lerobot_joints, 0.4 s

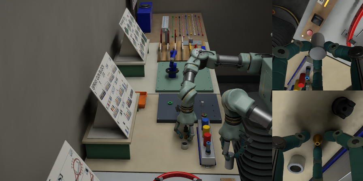R joints 99 6 -108 86 -105 88 57, 495 32 -7, 0 0 -100, -100 9 0, 30, tips 0 -24 147, 20 11 146, -19 11 146. L joints 120 74 -96 111 -127 139 40, 379 423 172, 0 0 -100, 57 82 0, 26, tips 0 21 146, 18 -10 147, -18 -10 146. Torso joints 299. Base. Camera 693 1539 1037, 2 -89 -46, -100 0 -5
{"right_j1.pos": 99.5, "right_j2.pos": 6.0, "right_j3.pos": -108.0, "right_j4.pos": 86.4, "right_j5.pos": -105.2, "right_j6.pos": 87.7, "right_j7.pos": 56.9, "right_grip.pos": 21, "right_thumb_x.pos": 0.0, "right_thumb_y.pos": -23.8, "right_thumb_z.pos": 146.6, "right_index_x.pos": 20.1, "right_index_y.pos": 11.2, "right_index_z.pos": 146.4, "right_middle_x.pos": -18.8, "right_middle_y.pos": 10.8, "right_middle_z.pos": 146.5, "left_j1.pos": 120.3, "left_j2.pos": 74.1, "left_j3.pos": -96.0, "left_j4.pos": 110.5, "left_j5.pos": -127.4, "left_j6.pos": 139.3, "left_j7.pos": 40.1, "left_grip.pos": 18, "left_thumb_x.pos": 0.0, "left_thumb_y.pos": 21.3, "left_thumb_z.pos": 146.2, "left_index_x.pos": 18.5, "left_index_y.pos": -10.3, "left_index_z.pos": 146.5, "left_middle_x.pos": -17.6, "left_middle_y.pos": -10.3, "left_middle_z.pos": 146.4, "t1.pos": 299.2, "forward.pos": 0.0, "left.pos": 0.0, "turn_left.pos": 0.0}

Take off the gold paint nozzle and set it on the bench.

{"right_j1.pos": 100.1, "right_j2.pos": 6.1, "right_j3.pos": -107.7, "right_j4.pos": 86.5, "right_j5.pos": -104.8, "right_j6.pos": 88.1, "right_j7.pos": 56.6, "right_grip.pos": 28, "right_thumb_x.pos": 0.0, "right_thumb_y.pos": -27.5, "right_thumb_z.pos": 146.6, "right_index_x.pos": 24.1, "right_index_y.pos": 14.2, "right_index_z.pos": 146.4, "right_middle_x.pos": -23.9, "right_middle_y.pos": 13.5, "right_middle_z.pos": 146.5, "left_j1.pos": 120.4, "left_j2.pos": 74.1, "left_j3.pos": -96.0, "left_j4.pos": 110.5, "left_j5.pos": -127.4, "left_j6.pos": 139.3, "left_j7.pos": 40.1, "left_grip.pos": 8, "left_thumb_x.pos": 1.0, "left_thumb_y.pos": 7.1, "left_thumb_z.pos": 139.0, "left_index_x.pos": -2.7, "left_index_y.pos": 1.4, "left_index_z.pos": 135.3, "left_middle_x.pos": 2.5, "left_middle_y.pos": 0.7, "left_middle_z.pos": 135.3, "t1.pos": 299.2, "forward.pos": -0.2, "left.pos": 0.1, "turn_left.pos": 0.0}
